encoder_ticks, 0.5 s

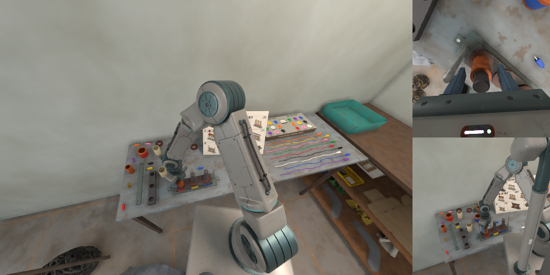R joints -29 42 29 123 -46 27 31, 306 337 90, 0 0 -100, 90 -44 0, 59. Torso joints 601. Base. Head 6 49. Camera 1 158 810, 66 7 -75, 10 -99 0
1713,2522,2379,3444,1521,2351,2405,59,601,0,0,2048,2114,2602

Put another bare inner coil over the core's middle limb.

1752,2480,2429,3448,1567,2394,2365,59,601,0,0,2048,2115,2603
